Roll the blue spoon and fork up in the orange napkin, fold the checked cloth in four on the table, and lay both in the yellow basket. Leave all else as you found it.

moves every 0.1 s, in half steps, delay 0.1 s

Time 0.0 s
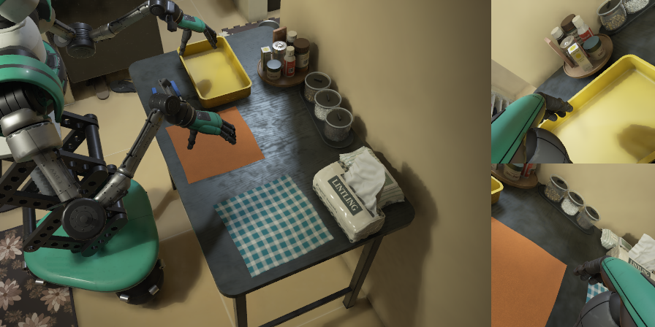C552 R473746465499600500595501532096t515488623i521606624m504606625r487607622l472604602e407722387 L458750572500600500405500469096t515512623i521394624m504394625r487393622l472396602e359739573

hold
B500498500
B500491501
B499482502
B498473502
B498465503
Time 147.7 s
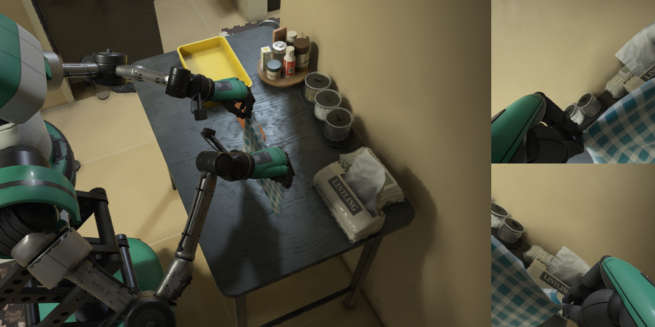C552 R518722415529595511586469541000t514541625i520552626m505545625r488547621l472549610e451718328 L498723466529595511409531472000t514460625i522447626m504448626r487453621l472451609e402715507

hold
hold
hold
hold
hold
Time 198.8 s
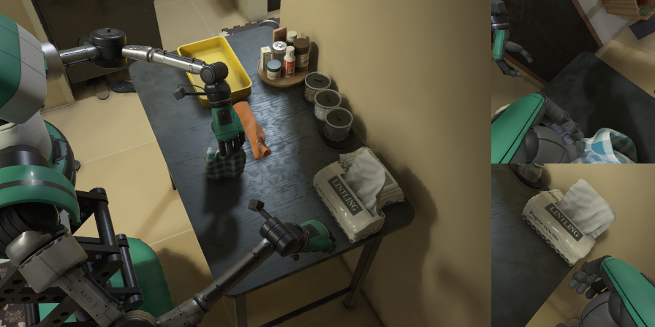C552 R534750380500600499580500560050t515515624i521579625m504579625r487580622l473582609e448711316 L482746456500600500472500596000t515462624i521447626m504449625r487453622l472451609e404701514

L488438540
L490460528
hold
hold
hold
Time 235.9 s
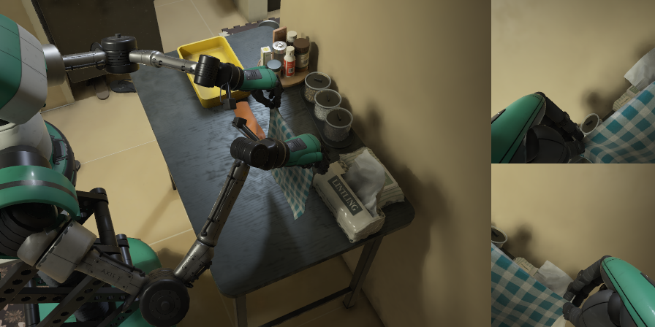C552 R537713417532594512583466544000t516542622i521556625m504557625r487552622l472554609e458715338 L517714467532594513409534476000t515460625i521447626m504450627r487453622l472451609e414700504

hold
hold
hold
hold
hold
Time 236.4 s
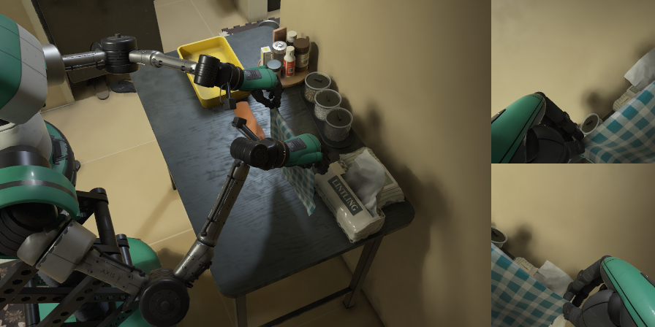C552 R537713417532594512583466544000t516542622i521556625m504557625r487552622l472554609e458715338 L517714467532594513409534476000t515460625i521447626m504450627r487453622l472451609e413700504

hold
hold
hold
hold
hold
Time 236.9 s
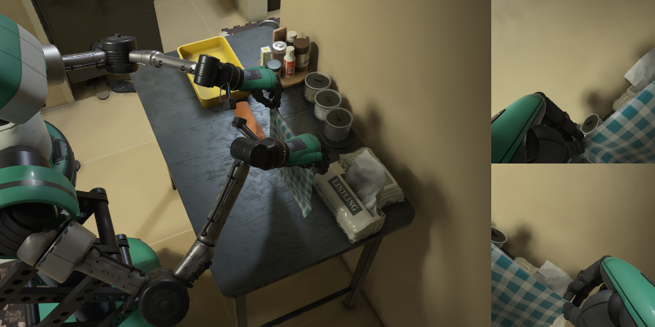C552 R537713417532594512583466544000t516542622i521556625m504557625r487552622l472554609e458715338 L517714467532594513409534476000t515460625i521447626m504450627r487453622l472451609e413700504

hold
hold
hold
hold
hold
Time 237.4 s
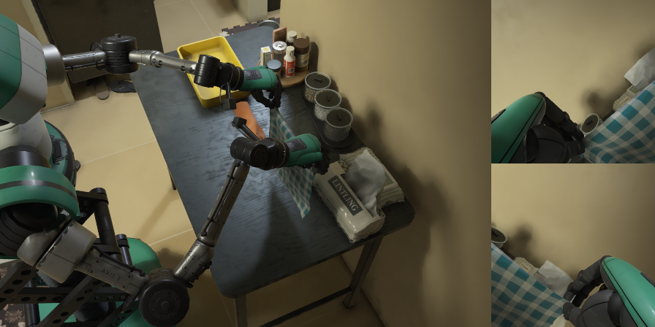C552 R537713417532594512583466544000t516542622i521556625m504557625r487552622l472554609e458715338 L517714467532594513409534476000t515460625i521447626m504450627r487453622l472451609e413700504

hold
hold
hold
hold
hold
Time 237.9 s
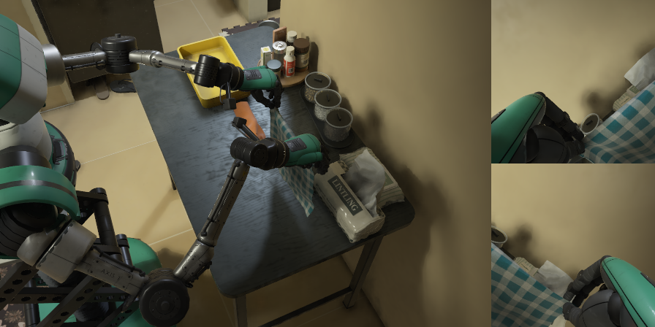C552 R537713417532594512583466544000t516542622i521556625m504557625r487552622l472554609e458715338 L517714467532594513409534476000t515460625i521447626m504450627r487453622l472451609e413700504

hold
hold
hold
hold
hold
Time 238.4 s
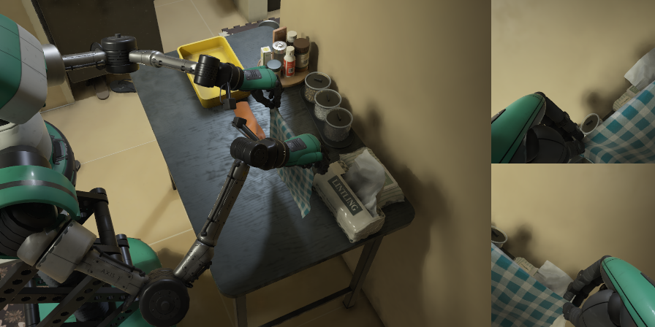C552 R537713417532594512583466544000t516542622i521556625m504557625r487552622l472554609e458715338 L517714467532594513409534476000t515460625i521447626m504450627r487453622l472451609e413700504

hold
hold
R502502501 L502502501
R508518503501500498500 L509518505501500498500
R514538503501500496500 L512536507501500496500
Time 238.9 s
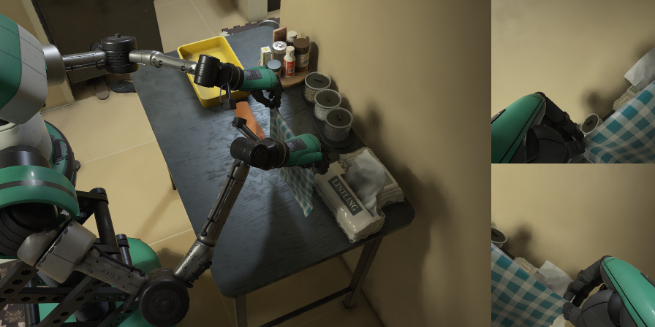C552 R537714417532594512583466544000t516542622i521556625m504557625r487552622l472554609e458715338 L517714467532594513409534476000t515460625i521447626m504450627r487453622l472451609e414700504

R508552501502500494500 L499550502503498492500
R495556496503500492500 L479552494503498491500
R468554484503502491500 L450554484503498491500
R439552474505502491500 L432550475503498492500e458534521
R424552468505502493500 L424548470502498494500e456532520
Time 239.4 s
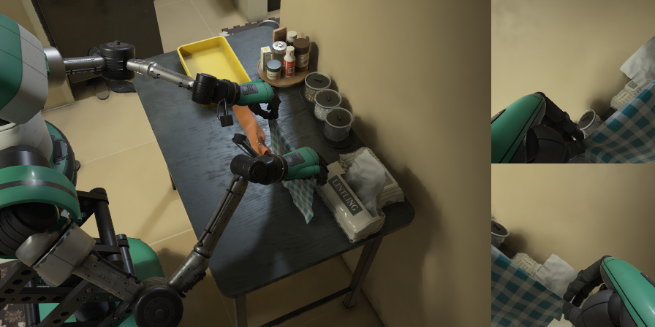C552 R537725417536592513582462543000t516542622i521556625m504557625r487552622l472554609e452721334 L516725466537592515411539476000t516460625i521447626m504450627r487453622l472451609e409707506

R425550466502502494500 L425548471501498496500e460530515
R427550467500502500500 L427550472e464530512
R428548470499500504500e454498445 L429548474499500504500
R430548470497500508500 L429546474497500508500
R430546470497500509500 L430544475497500509500
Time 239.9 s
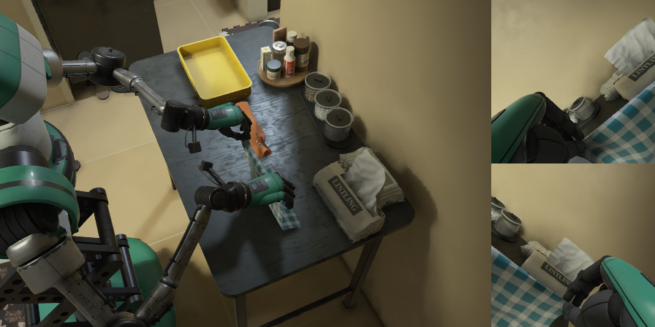C552 R517739409540591515581458541000t516542622i521556625m504557624r487552622l472554609e438725319 L495739458540591515413542475000t516460625i521447626m504450627r487453622l472451609e399715510

R432546471496500511500 L433544474496500511500
R436542472493500512500 L439542476495500513500
R441542474493500514500 L444540478495500515500e485514499
R446540478494500517500 L448540479494500517500e487510500
R448540479493500519500 L448540479493500519500e488512498
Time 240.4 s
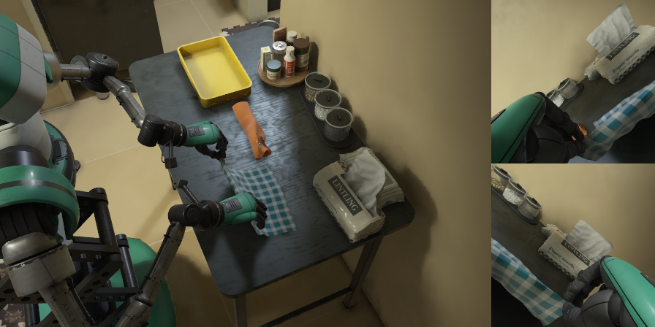C552 R501749403532594512584466542000t517542622i521556625m504557624r487552622l472554609e428722309 L479749452532594512410534474000t516460625i521447626m504450627r487453622l472451609e392720510

R451534478491500518500i499494498 L452536480494500517500e487512495
R468522484 L468522488496500511500
R488508493498500506500 L486508497
hold
L502500501
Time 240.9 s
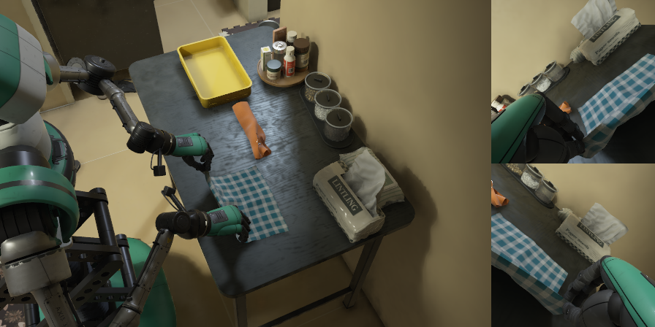C552 R489758398520598507587478544000t516542622i521556625m504557624r487552622l472554609e425719305 L468757448520598507406521473000t516460625i521447626m504450627r487453622l472451609e389723510

hold
hold
hold
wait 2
R504498501499502502500 L505498504501500503500
R519500507497502508500 L522498510497498508500
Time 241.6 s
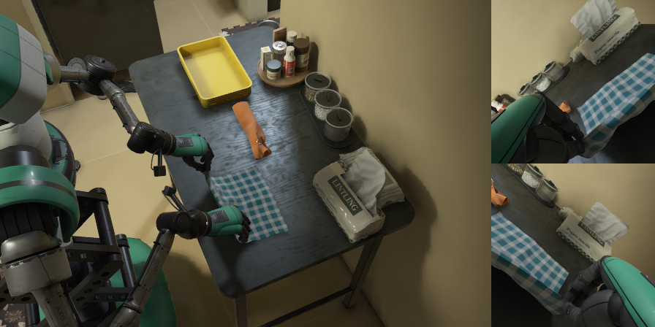C552 R490758398520598507587479544000t516542622i521556625m504557624r487552622l472554609e425719305 L468757448519598507406521473000t516460625i521447626m504450627r487453622l472451609e389723510

R538500514495504515500 L543496518495494515500
R549502518493504519500 L554496522491494518500
R549504518493502519500 L555498524491494518500
R544506518491502518500 L551502523491496518500
R543506518491502518500 L549506522491498520500e534484489
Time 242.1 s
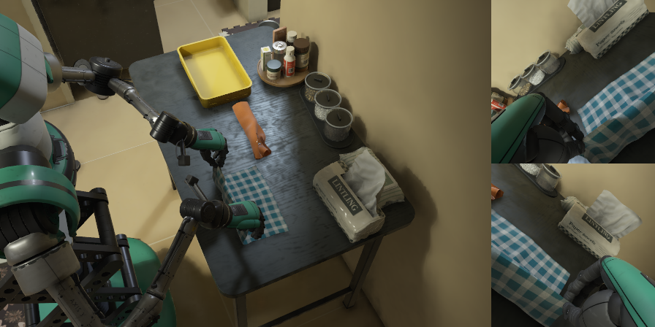C552 R499759401506600502590493542000t516542622i521556625m504557624r487552622l472554609e433724314 L478757452506600503406506468000t516460625i521447626m504450627r487453622l472451609e395721507

R541510517492500521500 L548512521491500518500e532484488
R541514515493500519500 L546514519492500516500
R535518515 L541520517
R531520513 L535526515
R528522510 L531528515
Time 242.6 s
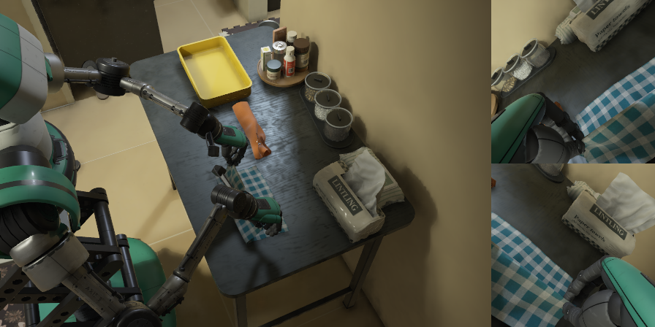C552 R507763405493600497590508542000t516542622i521556625m504557624r487552622l472554609e442727326 L488761456492600497406492467000t516460625i521447626m504450627r487453622l472451609e402719503

R526524510501500498500 L531528513501500496500
R521526508502500494500 L528528512502500494500
R517524506503500492500 L522530510503500492500
R513524505503500492500 L516528508503500491500
R511524504503500491500 L512528507505500491500
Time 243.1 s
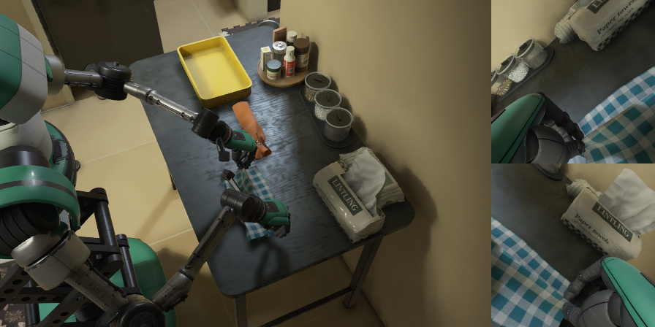C552 R514770408496600498591505542000t516542622i521556625m504557624r487552622l472554609e443728330 L496770459495600498406495467000t516460625i521447626m504450627r487453622l472451609e404720500

R509524503504500489500 L511528506506500489500
R508524503503500491500 L511526506504500489500
R504514501502500494500 L507516505
L503506503
hold
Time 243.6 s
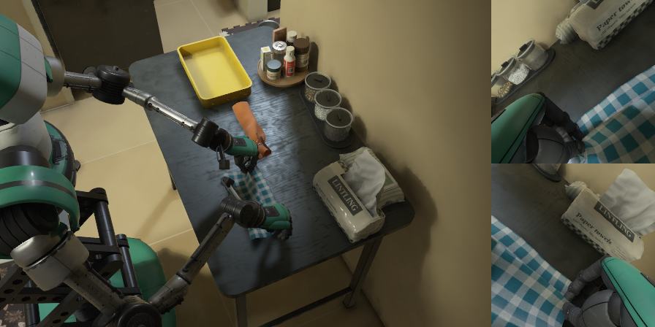C552 R516775409502600500591498542000t516542622i521556625m504557624r487552622l472554609e441730330 L498775460502600501405502467000t516460625i521447626m504450627r487453622l472451609e402722499

hold
hold
hold
R502504501501500498500t500506498i500495498m500499499r500501500l500501500 L501504503t501483494i500510496m501506497r500499500l500499500
R503506499t499495501i500504500m500507501r500510501l498509502 L501506503501500498500t500496497i500499499m500495499r500491501l498491502
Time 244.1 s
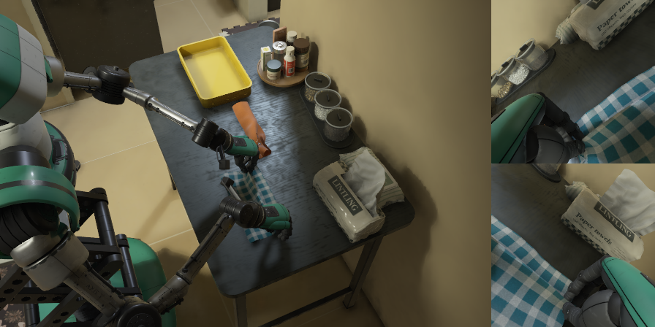C552 R516775409503600500591497542000t516542622i521556625m504557624r487552622l472554609e441730330 L498776460503600501406503467000t516460625i521447626m504450627r487453622l472451609e402722499

R504506499t499479502i500518501m500515501r500518501l499522501 L503506503t499515499i500481501m500477501r499479502l498478502
R506504502t499470502i500525501m500518501r500528500l500526500 L505506504t499526499i499476499m500477499r498470500l500471500
R507502505i500521500m500519500l501520499 L508502501t499528500i500478499m500477499r500477499
R505500504t499482500l501512498 L506502500t499525499i500488498r502488498l501491499
R506502502t500488500i500504500l501505499 L504502499t500518499r502495499l501495499
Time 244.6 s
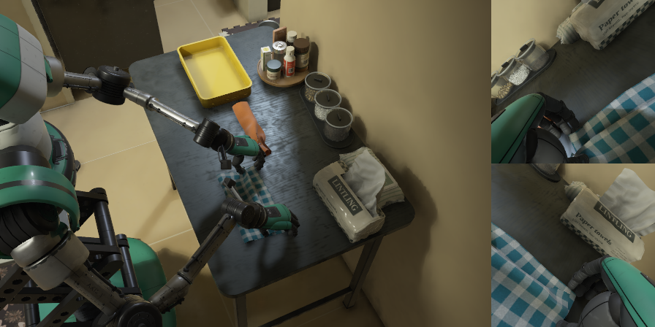C552 R517776409504600501591496542048t515516624i521580625m504578625r487580622l471582610e441731331 L500776461503600501406504467042t515481624i521423626m504424626r486423622l472422610e403723499

R506502502t500491500 L504502499l501497499
R506502502t500494500 L506502500
R506502502 L506502500t500503500
R506502502t500499500 L506502502t500500501
R506502502 L506502502t500497501
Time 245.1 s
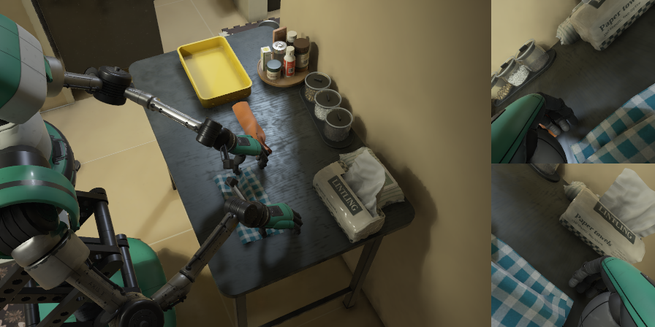C552 R519776410503600500591497542061t515506624i521582626m504582625r487582622l472585609e442731332 L501776461503600501406503467060t515495623i521421625m504421626r488420622l473419609e404722498

R505500504t499502500 L506502502t500494501
R507502505t499504500 L508502503t500492501
R508502503t499505500 L508502503t501491501
R508500503t500505501 L508502503t501491500
R508500503t500505501 L506502502t501492500
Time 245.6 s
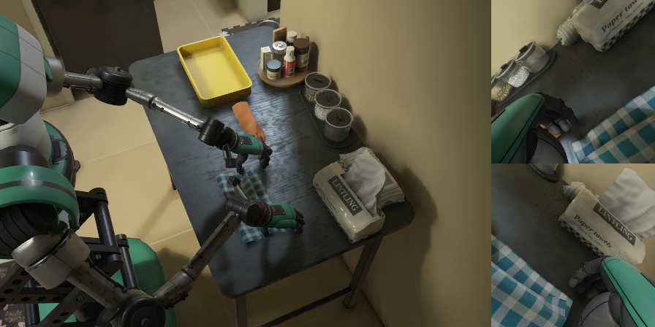C552 R520776410503600500591497542060t515507624i521582626m504582625r487582622l472585609e443730334 L502776462503600501406503467055t515491624i521421625m504421626r488420622l473418609e404722497

R507502505t500505501 L506504500t500493500
R508502503 L506504500t500495500
R506502502t501504500 L506502500
R506502502
R506502502t501503499
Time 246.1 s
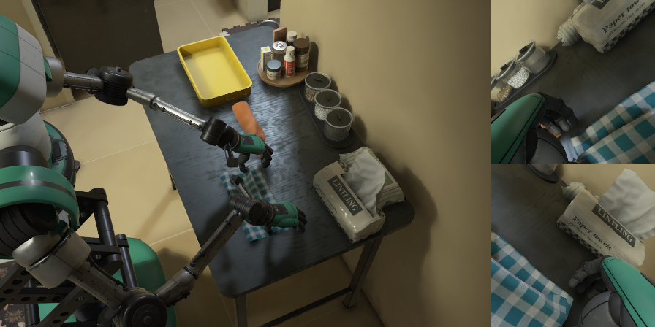C552 R522775411503600500591497542055t514512625i521582626m504582625r487582622l472585609e443730335 L504776462503600501406503467049t515484624i521421625m504421626r488420622l473418609e405722497

R504496501 L502496501e503492503
R502488501 L502490501
R502476501t501500500 L502476501500500500500t501499500
R501466498499500502500t500498500 L498466499t500502500
R501456496t500497500 L497454501499500502500t500503500
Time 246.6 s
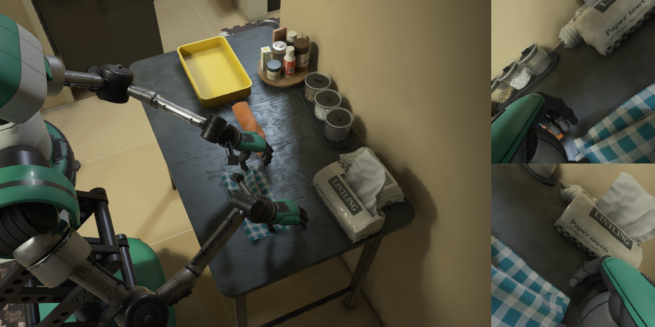C552 R522773411503600500591497542053t515514624i521582626m504582625r487582622l472585609e444730335 L504774463503600501406503467047t515483624i521421625m504421626r488420622l473418609e406720497

R501454496499500502500e515484493 L499456504
R501470498 L499470504499500502500
L499490502
hold
hold
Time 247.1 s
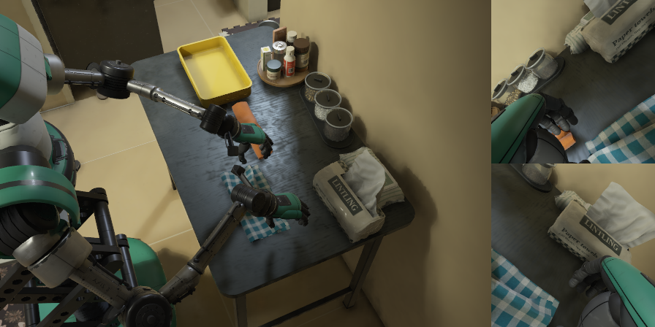C552 R523765410502600500591498542055t515512624i521582626m504582625r487582622l472585609e447727334 L504766463502600501406502467050t515485624i521421625m504421626r488420622l473418609e406718499

R515482482500502500500 L492504476501498498500t500497500i500502501m500503500r500503500l500503500
R528466463499506502500 L484510451501494498500i500501501m500501500
R537456452499508502500 L478514439501492498500t500492499i500504500m500503499
R534458453499508502500 L479516446501492498500t500499500i500501500m500501500
R529462449499506502500 L482522457i500502500
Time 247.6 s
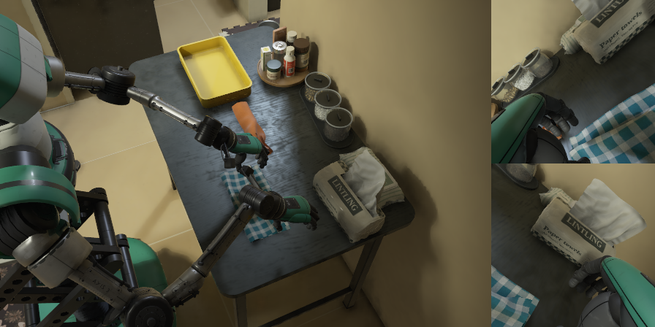C552 R527760405501600500592499539055t515512624i521582626m504582625r487582622l472585609e448724332 L501768456503600501407503464045t515482624i521422626m504422625r488423622l473421609e407720496

R522468444 L485528471e500508489
R516472438500502500500 L485526484
R511478434 L484522490
R508480431 L484522492
R506482436 L485520495
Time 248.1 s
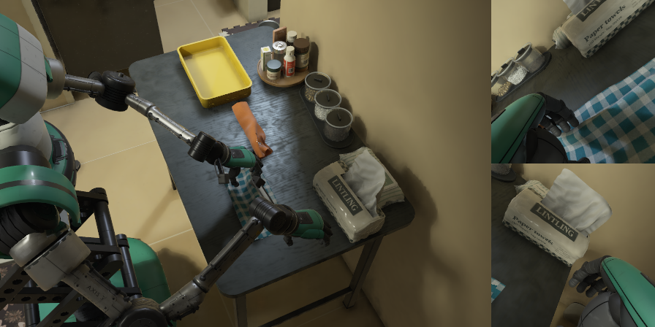C552 R533752389501600499593500536055t515512624i521582626m504582625r487582622l472585609e448719324 L497774448503600501407503462044t515482624i521424626m504423626r488423622l473421609e406723493

R504488459 L491512497
R501496485
hold
Lt500501500
Lt500504500i500497500m500498500r500498500l500497500
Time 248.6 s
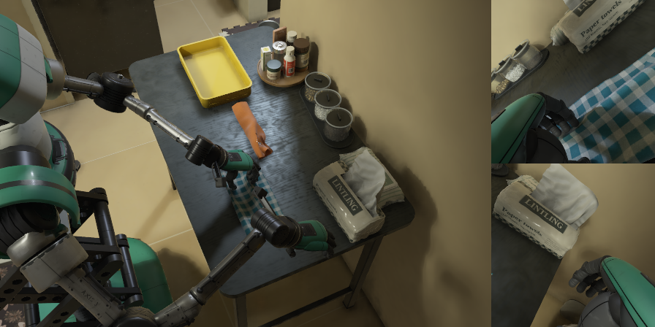C552 R534749381501600499593500536055t515512624i521582626m504582625r487582622l472585609e446717319 L495777448503600501407503462043t515482624i521424626m504423626r488423622l473421609e405724493

L502502501t500511500i500492500m500492500r500492500l500495500
L504502501t500518500i500486500m500487500r500487500l500490500
L506502502t500525499i500483500m500484500r500483500l500487498
L506502502t501525498i500486500m500486500r500486500l500489497
L506502502t501519497
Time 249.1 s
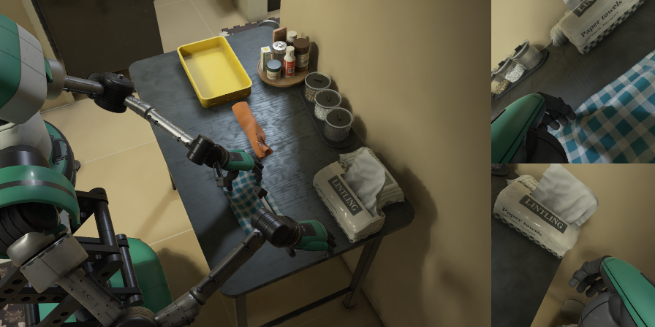C552 R534749381501600499593500536055t515512624i521582626m504582625r487582622l472585609e446717319 L496777448503600501407503462071t515497625i521411626m504411626r488411622l472411609e405724493

L506502502t501511497l500497499
L506500502t500503499
L506498502t500499500
L506498502t500495501l500498499
L507500505t500490503
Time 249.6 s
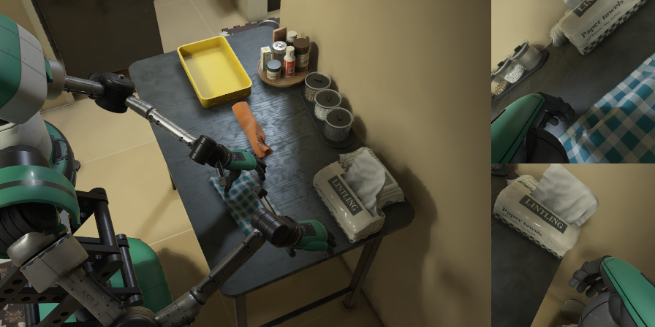C552 R534750381500600499593500536055t515512624i521582626m504582625r487582622l472585609e446717319 L497777449503600501407503462096t515515622i521402626m504403626r488402622l472404607e406724492

L507500505t500490502
L506500502t499491502
L506500502t500491502l500501501
L508500503t500493501
L505502504l500500501
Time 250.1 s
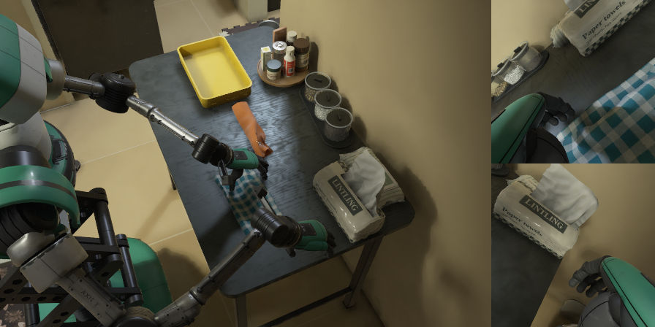C552 R534749381501600499593500536055t515512624i521582626m504582625r487582622l472585609e446717319 L499777449503600501407503462088t515505624i521402626m504403626r488402622l472402606e407723492

L503502503l500499500
L501496503
L502486501
L500472500t500500501
L500460500t500503500
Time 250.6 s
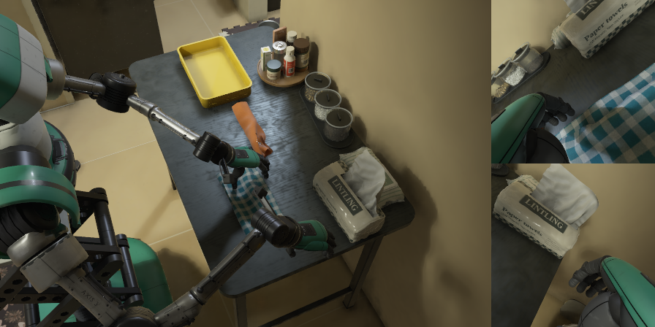C552 R534750381500600499593500536055t515512624i521582626m504582625r487582622l472585609e446717319 L500776450503600501407503462083t515500625i521402626m504403626r488402622l472402606e407723492

L498450499
L498448499
L500464500e507486509
hold
hold
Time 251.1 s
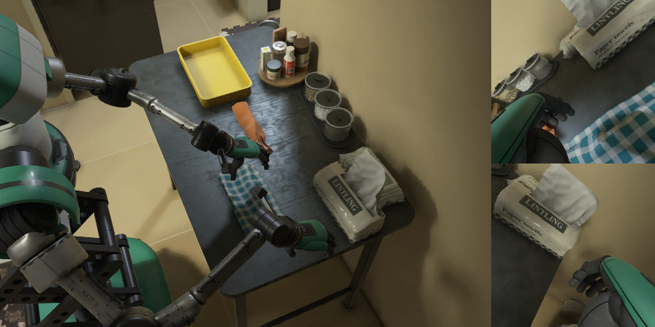C552 R534750381500600499593500536055t515512624i521582626m504582625r487582622l472585609e446717319 L500765450503600501407504462086t515503625i521402626m504402626r488402622l472402606e408720494

hold
L499498496500516500500t500496500i500504500m500505500r500505500l500502501
L499498491500532500500t500490500i500510500m500511500r500510500l500507503
L499498491500540500500t500490500i500510500m500511500r500511500l500508503
L500500489500540500500t500490500i500509500m500511500r500510500l500509503
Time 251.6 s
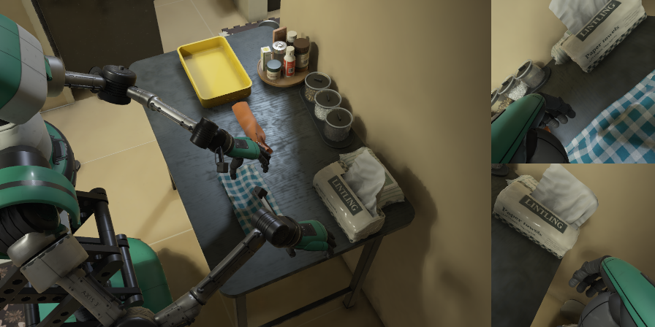C552 R534749381501600499593500536055t515512624i521582626m504582625r487582622l472585609e446717319 L500765448503600501403503476073t515497625i521409626m504410626r488409622l472406607e408719496

L500500489500540500500t500498500i500503500m500505500r500504500l500508501
L500500489500540500500t500498500i500503500m500504500r500503500
L500498489500540500500t500498500i500503500
L500498489500538500500e501482515
L500498489500538500500t500501500i500499500
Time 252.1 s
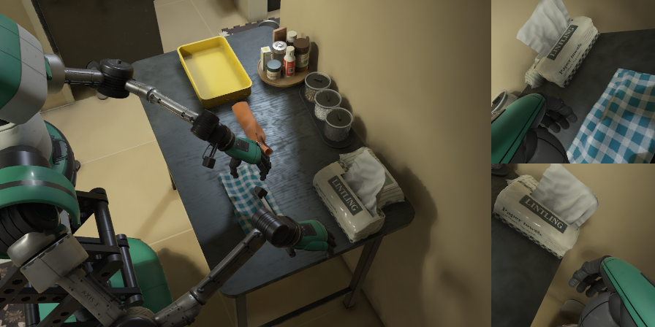C552 R534750381500600499593500536055t515512624i521582626m504582625r487582622l472585609e446717319 L500764445503600500401503512059t515491625i521416626m504418626r488416622l472416609e406718500

L500498489500540500500t500497499i500501499m500501499
L500500489499540502500t500499500m500500499
L500500489499540502500t500497500i500501500m500501500
L500498487500540500500t499500500m500499500
L500498487500540500500t500500499
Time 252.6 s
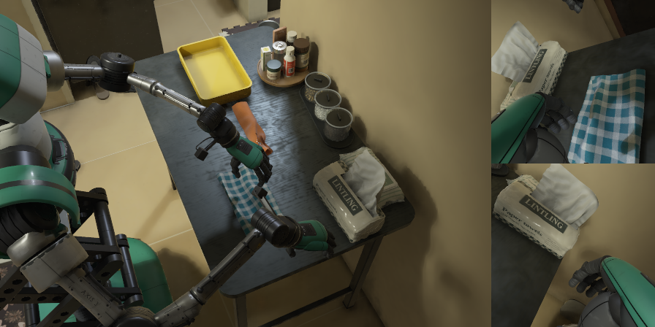C552 R534750381500600499593500536055t515512624i521582626m504582625r487582622l472585609e446717319 L499765443502600499409502542056t515489625i521418625m504418625r488417622l472416609e407714502

L500500489500540500500t500501500
L500500489500540500500
L500498489499540502500
L498498487499540502500
L500500489500540500500t500499500
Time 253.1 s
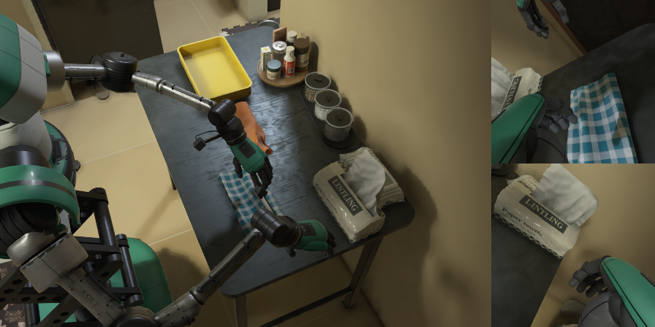C552 R534750381501600499593500536055t515512624i521582626m504582625r487582622l472585609e446717319 L500764440502600499430502571057t515489625i521417626m504418625r488417622l472416609e411712500

L500502489500540500500
L499502491500538500500
L498504487500536500500
L503520474500524500500
L505532462
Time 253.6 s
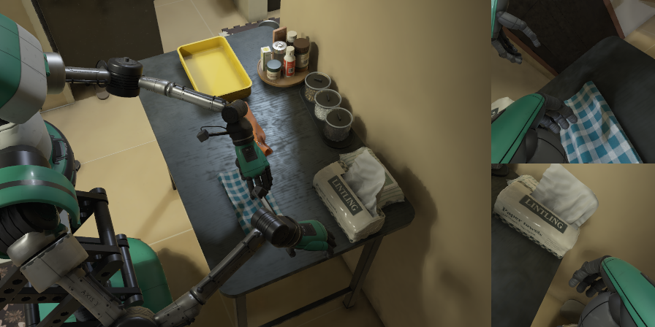C552 R534750381501600499593500536055t515512624i521582626m504582625r487582622l472585609e446717319 L500765437501600498461503592056t515489625i521417626m504418625r488417622l472416609e415711493

L503528469
hold
L498500499500500500500
L499498502
hold
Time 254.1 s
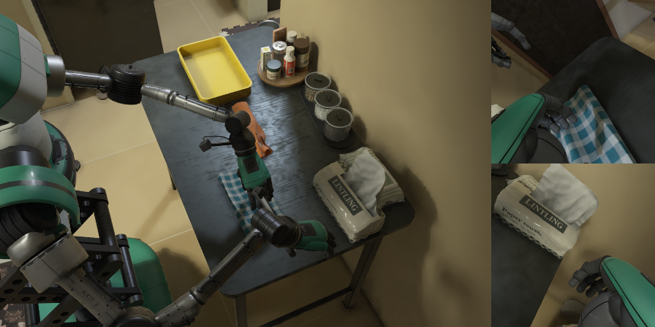C552 R534750381500600499593500536055t515512624i521582626m504582625r487582622l472585609e446717319 L500770432501600498462502593056t515489625i521417626m504418625r488417622l472416609e417712488

L500500500
L500502500
L495516507
L494532511
L497538509
L499532504
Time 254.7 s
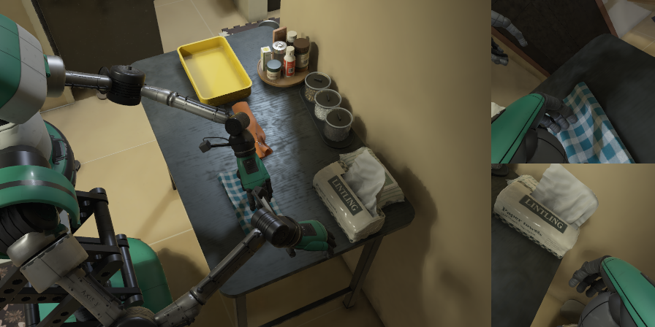C552 R534750381500600499593500536055t515512624i521582626m504582625r487582622l472585609e446717319 L500773433501600498462502593056t515489625i521417626m504418625r488417622l472416609e417713488

L500520500
hold
hold
hold
L501506498t500497500i500502500m500503500r500503500l500504500
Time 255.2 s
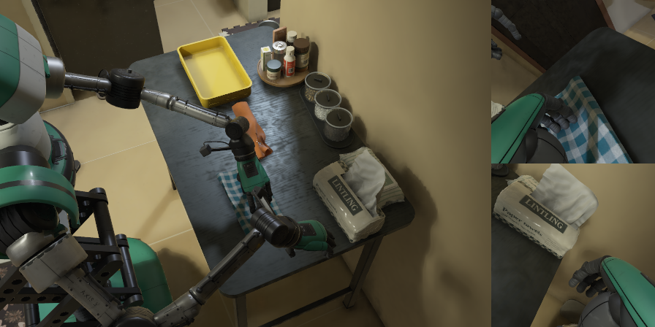C552 R533749381501600499593500536055t515512624i521582626m504582625r487582622l472585609e446717319 L500777433501600498462502593057t515489624i521417626m504418625r488417622l472416609e417715486

R500500500 L499504496t500495500i500504500m500505500r500505500l500506500
L500504494i500504500
L502504494i500505500m500505500r500505500l500506500
L502504494t501495500i500505500m500505500r500505500l500506500
L502504494i500506500r500505500l500506500
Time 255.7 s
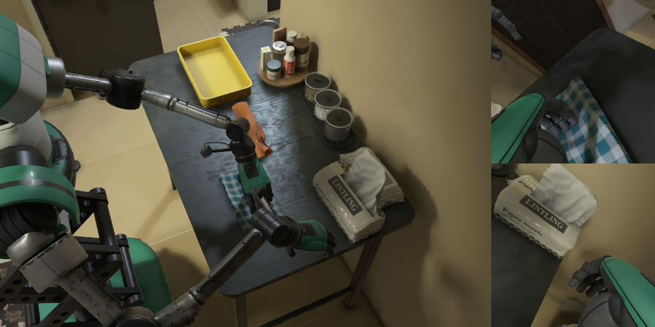C552 R533749381501600499593500536055t515512624i521582626m504582625r487582622l472585609e446717319 L500777432501600498462502593050t514488624i521422626m504424625r488422622l472423609e417714485

L503504492t501495500i500506499m500504500r500506500l500506500
L501504492t501495500i500506499m500505500r500506500l501506500
L501504492t500494500i500506500r500506500l501505500
L500504494m500504500r500506500l500505500
L502504494t501494500i500504500m500504500r500506500l500505500
